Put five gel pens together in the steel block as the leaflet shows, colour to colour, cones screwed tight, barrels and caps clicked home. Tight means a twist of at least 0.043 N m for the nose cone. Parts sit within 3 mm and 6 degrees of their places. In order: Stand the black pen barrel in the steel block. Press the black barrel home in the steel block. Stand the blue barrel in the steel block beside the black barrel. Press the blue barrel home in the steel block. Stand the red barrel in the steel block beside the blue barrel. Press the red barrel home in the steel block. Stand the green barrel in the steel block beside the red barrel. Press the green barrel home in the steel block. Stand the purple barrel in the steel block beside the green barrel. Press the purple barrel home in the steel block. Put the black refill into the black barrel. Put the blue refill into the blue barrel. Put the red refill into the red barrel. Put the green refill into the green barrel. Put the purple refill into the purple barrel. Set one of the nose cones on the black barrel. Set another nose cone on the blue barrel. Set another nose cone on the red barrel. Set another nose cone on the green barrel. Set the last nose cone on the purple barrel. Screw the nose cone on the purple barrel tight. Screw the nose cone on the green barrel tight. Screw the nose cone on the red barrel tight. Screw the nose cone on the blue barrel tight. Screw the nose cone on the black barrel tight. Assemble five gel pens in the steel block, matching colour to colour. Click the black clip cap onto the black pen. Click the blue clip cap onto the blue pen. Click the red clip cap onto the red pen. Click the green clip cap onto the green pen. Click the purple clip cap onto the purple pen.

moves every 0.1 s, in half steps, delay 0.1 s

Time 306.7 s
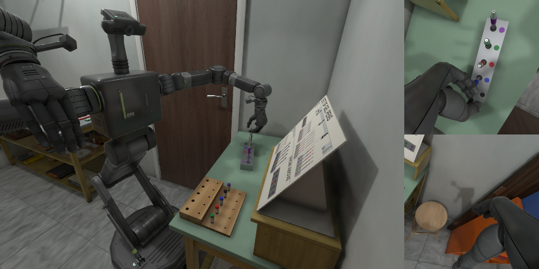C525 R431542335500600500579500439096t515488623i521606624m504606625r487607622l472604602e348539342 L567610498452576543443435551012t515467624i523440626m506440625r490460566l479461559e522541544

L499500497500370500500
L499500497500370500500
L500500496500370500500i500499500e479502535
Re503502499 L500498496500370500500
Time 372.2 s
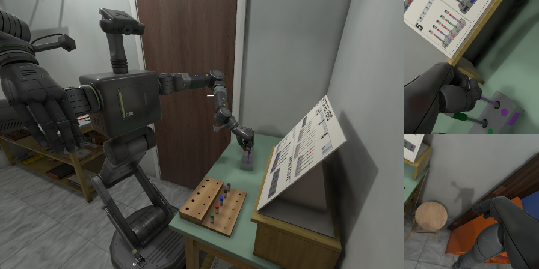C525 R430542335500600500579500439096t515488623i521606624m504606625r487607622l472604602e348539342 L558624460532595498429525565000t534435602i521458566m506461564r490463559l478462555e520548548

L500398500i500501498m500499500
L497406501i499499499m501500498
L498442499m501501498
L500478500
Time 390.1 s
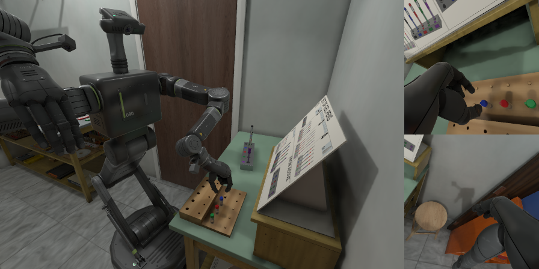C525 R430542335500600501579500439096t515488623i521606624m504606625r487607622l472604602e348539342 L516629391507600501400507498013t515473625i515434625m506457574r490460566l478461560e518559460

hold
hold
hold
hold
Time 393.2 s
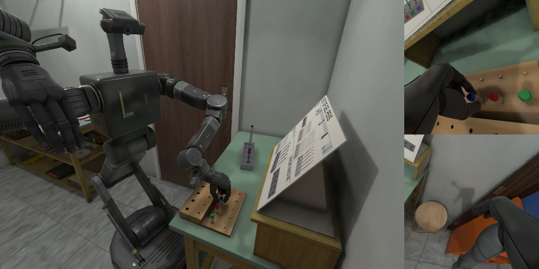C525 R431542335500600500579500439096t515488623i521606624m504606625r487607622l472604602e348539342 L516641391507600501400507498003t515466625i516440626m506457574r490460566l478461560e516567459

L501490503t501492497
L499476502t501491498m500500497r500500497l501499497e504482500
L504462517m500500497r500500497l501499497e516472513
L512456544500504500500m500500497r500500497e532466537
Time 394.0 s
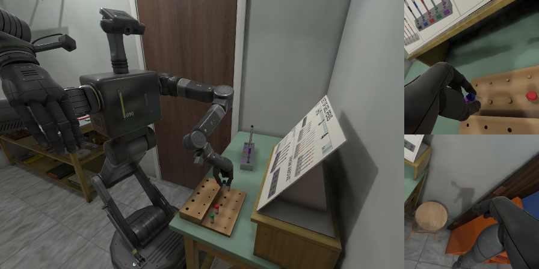C525 R431542335500600500579500439096t515488623i521606624m504606625r487607622l472604602e348539342 L522628409507600499400507503002t515466625i516441625m506456567r491460559l479460553e527556477

L537458606500508500500e534464613
L539458605500508500500m500499498r499499499l500499499e525462618
L541462605502508501500e517462623
L545462607502508501500e506466634
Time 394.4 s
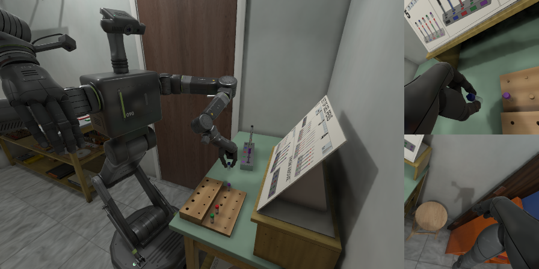C525 R431542335500600501579500439096t515488623i521606624m504606625r487607622l472604602e348539342 L528621427507600499401507508002t515466625i516441625m506455565r490459558l479459552e532551494

L548462606500508500500e492470635
L548462604500508500500
L551464603500508500500
L553464602502508501500
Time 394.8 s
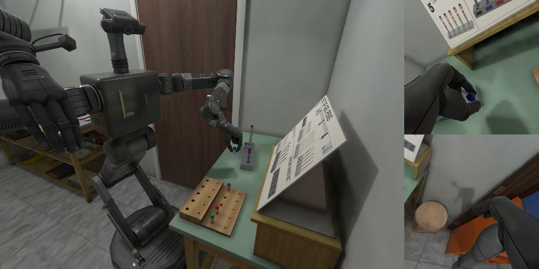C525 R431542335500600500579500439096t515488623i521606624m504606625r487607622l472604602e348539342 L538614448507600499401507514003t515466625i516441625m506455565r490458558l479459552e531545522

L558464601502508501500
L559464600500508500500
L561466598500508500500
L562468597500508500500
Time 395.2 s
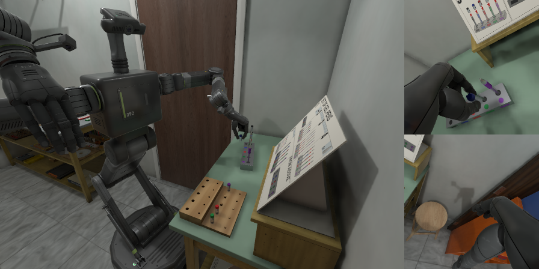C525 R431542335500600500579500439096t515488623i521606624m504606625r487607622l472604602e348539342 L550606470507600499402507520003t515466625i516441625m506455565r490458558l479459552e516545554

L567468596500508500500
L568470593501508498500
L564478587501508498500
L559488578500508500500
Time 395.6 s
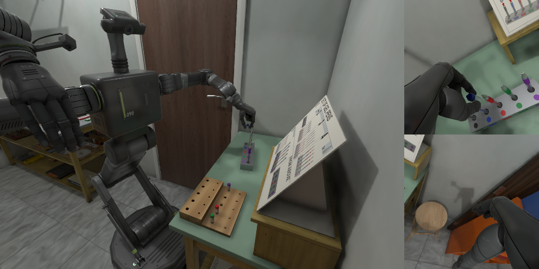C525 R430542335500600500579500439096t515488623i521606624m504606625r487607622l472604602e348539342 L562601487507600498403507525003t515466625i516441625m506455565r490458558l479459552e505547566

L544502557
L524520527
L507524505501500498500
L501514498
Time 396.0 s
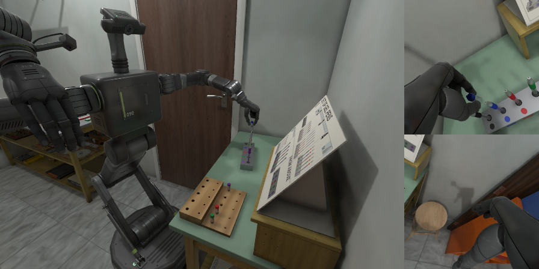C525 R431542336500600500579500439096t515488623i521606624m504606625r487607622l472604602e348539342 L569603497507600498404507528003t515466625i516441625m506455565r490458558l479459552e499548570

L499504497
hold
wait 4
L500500496
hold
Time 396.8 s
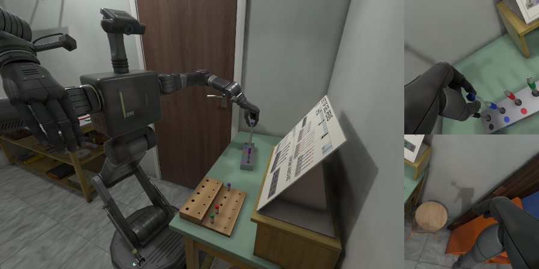C525 R431542335500600500579500439096t515488623i521606624m504606625r487607622l472604602e348539342 L569604496507600498404507528003t515466625i516441625m506455565r490458558l479459552e499548570

hold
hold
L503508499
L503518499
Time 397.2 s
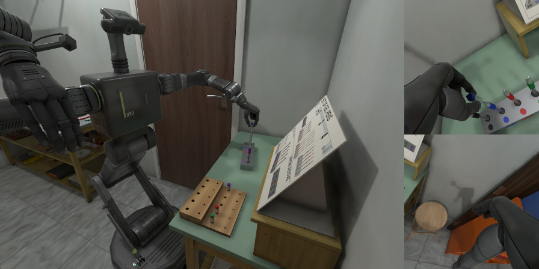C525 R431542335500600500579500439096t515488623i521606624m504606625r487607622l472604602e348539342 L569604496507600498404507528003t515466625i516441625m506455565r490458558l479459552e500548570

L503526499
L501528498
L499530497
L498528499
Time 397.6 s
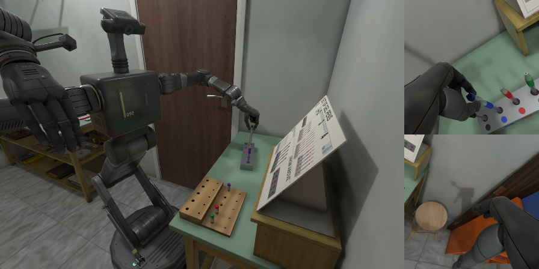C525 R431542335500600500579500439096t515488623i521606624m504606625r487607622l472604602e348539342 L569610496507600498404507528003t515466625i516441625m506455565r490458558l479459552e501548569

L500516500
L500506500
hold
hold
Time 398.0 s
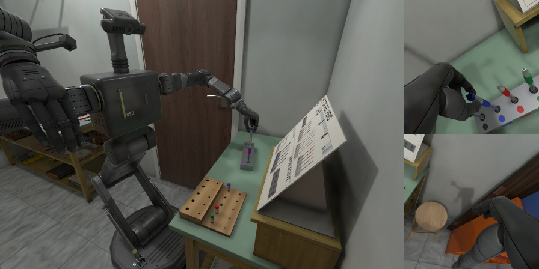C525 R431542335500600500579500439096t515488623i521606624m504606625r487607622l472604602e348539342 L569612496507600498404507528003t515466625i516441625m506455565r490458558l479459552e501548569

Lt503483494i502514495m500501501l500501501
L501500498t505472488i505525489
L500506500t506464482i507533483m500500499r500499500l501500500
L499512502t505465482i507533482r500499499l500499499
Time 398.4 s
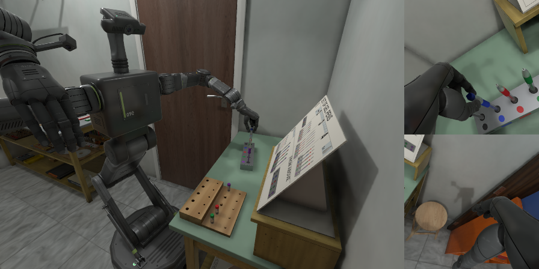C525 R431542335500600500579500439096t515488623i521606624m504606625r487607622l472604602e348539342 L569613496507600498404507528000t516464624i516441625m506456565r490458558l478459553e501548569

L499516502
L501518503m500500499r500499498l500499499
L500522504t504467483
L500524504501500503500
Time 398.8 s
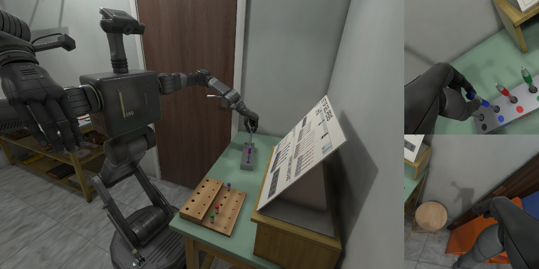C525 R430542335500600500579500439096t515488623i521606624m504606625r487607622l472604602e348539342 L569614496508600498404508528000t516463624i516441625m506455564r490457556l478458552e501548569

hold
hold
hold
L501508503t502474488i505528486m500500499l500500499
L502498501t501479491i504523490
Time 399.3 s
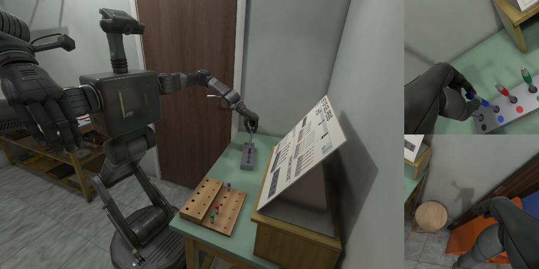C525 R430542335500600500579500439096t515488623i521606624m504606625r487607622l472604602e348539342 L569614496508600497404509528000t516463623i516441625m507455563r490457556l478458551e501548569

L503492499t501483494i503520493
L501488498t501486495i501517494
Lt503490497i499512496
L500490500t504491497i500508497
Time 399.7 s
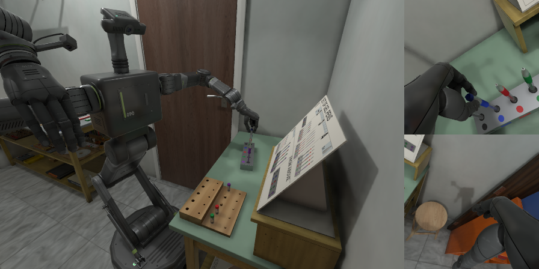C525 R431542335500600500579500439096t515488623i521606624m504606625r487607622l472604602e348539342 L569613496507600498404507528001t514464624i517442626m507455562r490457556l478458550e501548569

hold
Li501509497
Lt503489497
Lt502494499i501505499
Lt499500500i499500500
Lt500501500i500499500
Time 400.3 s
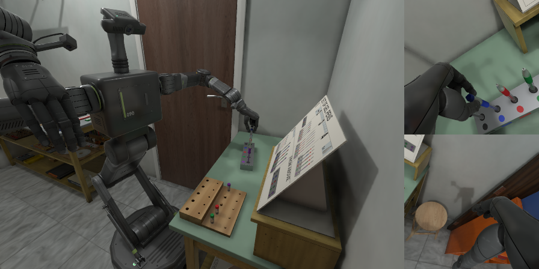C525 R431542336500600500579500439096t515488623i521606624m504606625r487607622l472604602e348539342 L569612496507600498404507528002t515465625i516441626m507455562r490457556l478458550e501548569

Lt500502500i500498500
Li500498500
Lt500503500i499497500
Lt500505500i499495500m500501504r500502504l501502503
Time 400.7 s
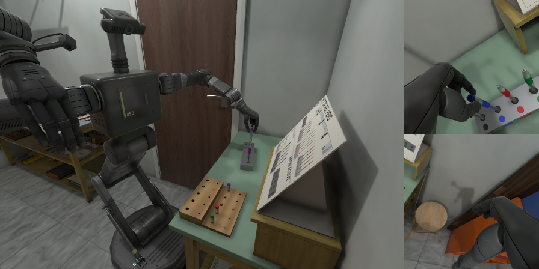C525 R430542335500600500579500439096t515488623i521606624m504606625r487607622l472604602e348539342 L569612496507600498404507528005t514467625i516438626m507455562r490457556l478458550e501548569

Lr500501504l500501503
Lt501503500m500501508r500502507l501502506
Lm500500505l500501503
Lr500500503
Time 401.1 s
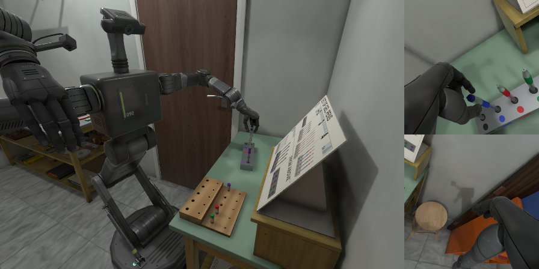C525 R431542335500600500579500439096t515488623i521606624m504606625r487607622l472604602e348539342 L569612496507600498404507528012t515472625i515434626m507457570r490459563l478460556e501548569

Lm500500502r500500502l500500502
Lm500500502r500500502
Lm500500502
L501494498m500500502r500500502l501500502
L501482498m499500502
L501466498
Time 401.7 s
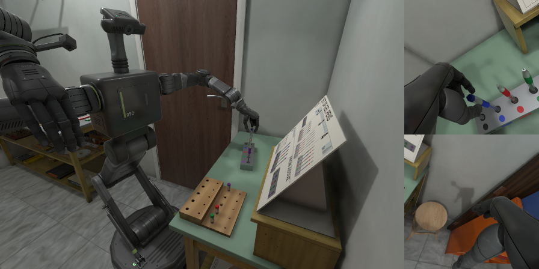C525 R431542335500600500579500439096t515488623i521606624m504606625r487607622l472604602e348539342 L569611496507600498404507528012t515472625i515434626m507457573r490459566l479460559e501548569

L500454500
L490452487
L474460463500498500500
L457474437500494500500
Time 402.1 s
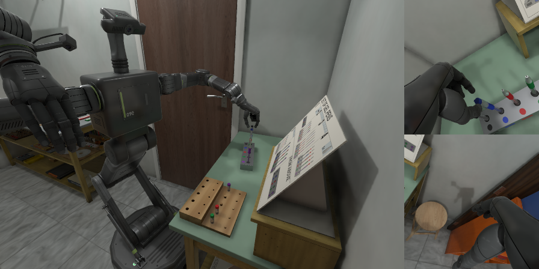C525 R431542336500600500579500439096t515488623i521606624m504606625r487607622l472604602e348539342 L568603495507600498404507528012t515472625i515434626m506457574r490459566l479460559e501547569

L442488416500492500500
L435502406500492500500
L433510404500494500500
L436514403501494503500e571488421
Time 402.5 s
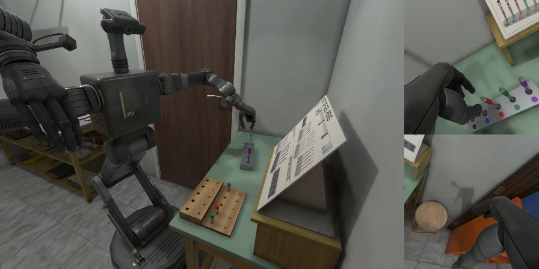C525 R430542335500600500579500439096t515488623i521606624m504606625r487607622l472604602e348539342 L556601478508600498403508523012t515472625i515434626m506457574r490459566l479460559e511546560

L438516403501492503500e573484400
L441516402500492500500
L442518403500492500500
L442520399500492500500
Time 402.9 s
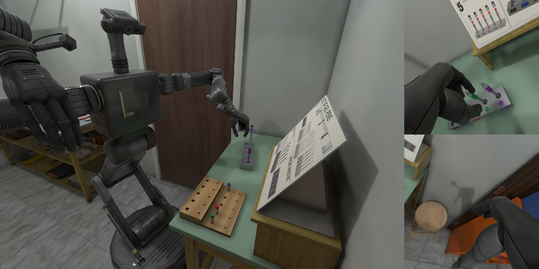C525 R431542335500600500579500439096t515488623i521606624m504606625r487607622l472604602e348539342 L544605459507600499402507518012t515472625i515434626m506457574r490459566l479460559e525544539

L445522397500492500500
L447524398500494500500e533512362
L450524400500494500500e519510363
L450522400500492500500e507512360
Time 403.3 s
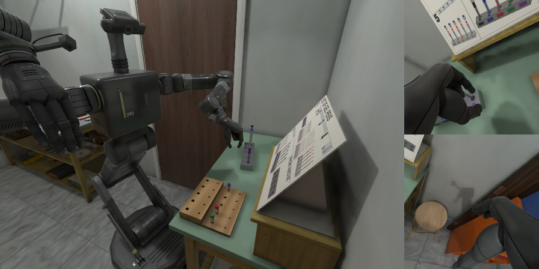C525 R431542335500600500579500439096t515488623i521606624m504606625r487607622l472604602e348539342 L535609441507600499401507513012t515472625i515434626m506457574r490459566l479460559e532546518

L451524398499492502500
L454526397499492502500
L455526398500494500500
L459526399500494500500e466524382
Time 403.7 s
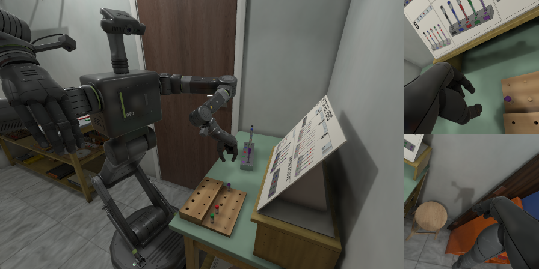C525 R431542335500600500579500439096t515488623i521606624m504606625r487607622l472604602e348539342 L525614420507600500401507508012t515472625i515434626m506457574r490459566l479460559e532550491

L460528397498494499500e457522388
L463528396498492499500e450524391
L462530398498492499500e442530399
L467532407498492499500e438530408
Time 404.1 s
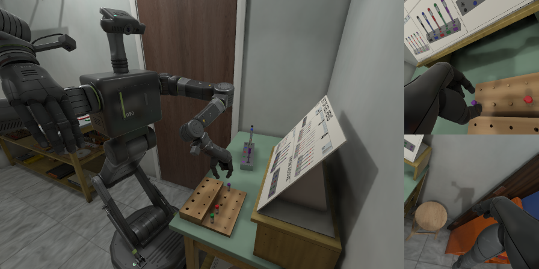C525 R431542335500600500579500439096t515488623i521606624m504606625r487607622l472604602e348539342 L517620399507600500400507503012t515472625i515434626m506457574r490459566l479460559e524556468

L471534417498494499500e440526424
L480538442
L492536473
L500528496
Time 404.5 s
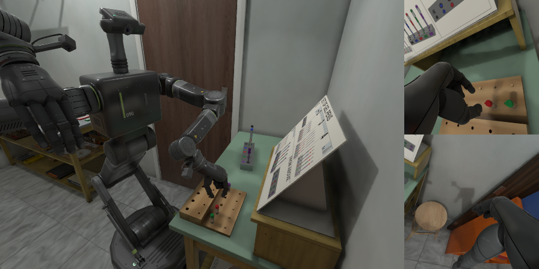C525 R430542335500600500579500439096t515488623i521606624m504606625r487607622l472604602e348539342 L511628381507600501400507498012t515472625i515434626m506457574r490459566l479460559e511562451

hold
hold
hold
hold
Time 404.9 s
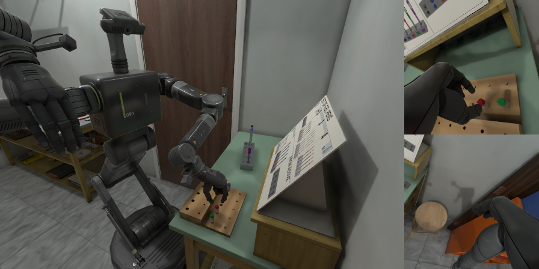C525 R431542335500600500579500439096t515488623i521606624m504606625r487607622l472604602e348539342 L511631381507600500400507499012t515472625i515434626m506457574r490459566l479460559e511564452

hold
L501498503
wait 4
L498498506
hold
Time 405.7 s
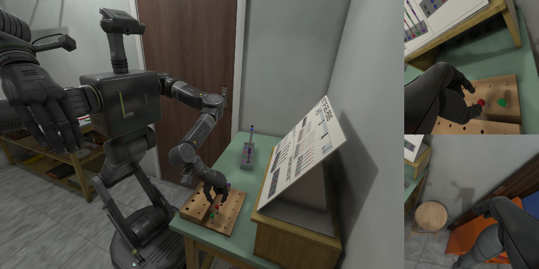C525 R431542335500600500579500439096t515488623i521606624m504606625r487607622l472604602e348539342 L511631381507600500400507499012t515472625i515434626m506457574r490459566l479460559e511564452

hold
hold
L501522503
L502546501
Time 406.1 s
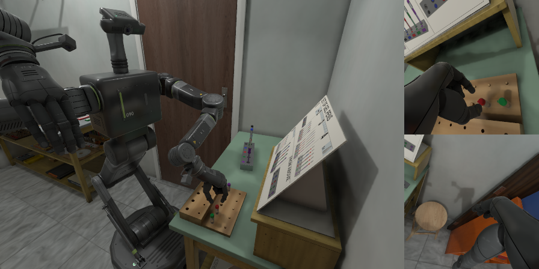C525 R431542335500600500579500439096t515488623i521606624m504606625r487607622l472604602e348539342 L511631381507600500400507499012t515472625i515434626m506457574r490459566l479460559e511564452

L501552503
L499540502
L501522503
hold
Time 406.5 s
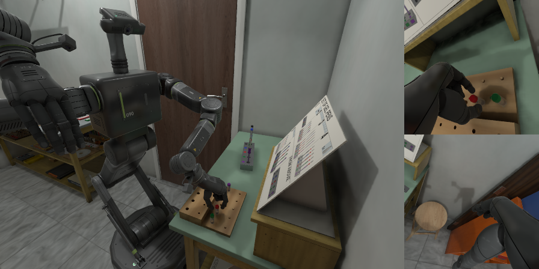C525 R431542335500600500579500439096t515488623i521606624m504606625r487607622l472604602e348539342 L511641381507600500400507499012t515472625i515434626m506457574r490459566l479460559e509570451

hold
hold
Lt500495500i501507500
hold
Lt500495500i501508500
